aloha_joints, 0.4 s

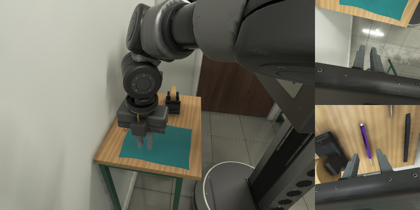R joints 98 22 -117 89 -66 8 75, 561 -202 65, 0 0 -100, 99 -13 0, 41. L joints 120 24 -125 101 -64 23 65, 538 217 207, 0 0 -100, -99 15 0, 14. Torso joints 699. Base. Camera 489 521 589, 4 -77 -63, -100 -5 0
[2.101, 0.418, -2.178, 1.768, -1.111, 0.401, 1.143, 0.13, 1.708, 0.381, -2.043, 1.557, -1.155, 0.131, 1.302, 0.37, 0.699, 0.000, 0.000, 0.000]

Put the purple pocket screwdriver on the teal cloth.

[2.102, 0.418, -2.178, 1.770, -1.111, 0.400, 1.144, 0.13, 1.625, 0.357, -2.060, 1.493, -1.110, 0.085, 1.272, 0.25, 0.699, 0.000, 0.000, 0.000]
